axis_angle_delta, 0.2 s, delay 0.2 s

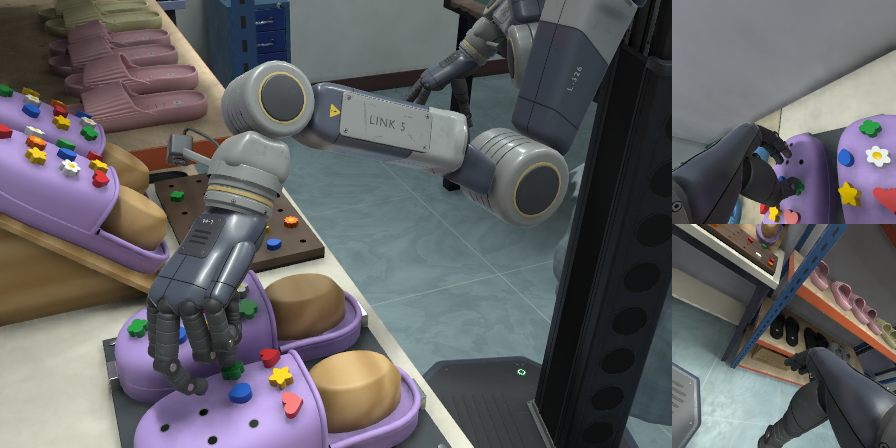R 138 -289 11, 0 0 -100, 100 0 0, 96, tips 15 -12 123, 21 106 124, 4 106 125, -13 107 122, -28 104 102. L 520 461 101, -14 19 -97, -68 -74 -5, 27, tips 16 -28 124, 24 -70 125, 6 -69 125, -10 -40 66, -21 -39 60. Base. Camera 456 934 523, -8 -86 -51, -100 9 1

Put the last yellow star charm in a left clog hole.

right position: 0.1 0.2 0.1; rotation: -0.76 0.65 -0.01 0.2
left position: 0.1 -4.4 3.2; rotation: -0.39 -0.19 -0.90 4.5; gripper: 2.0; thumb: 0.0 0.0 0.0; index: 0.0 0.4 0.0; middle: 0.0 0.3 0.0; ring: 0.0 0.0 0.1; little: 0.0 0.0 0.1
base: 0.0 0.1 0.0
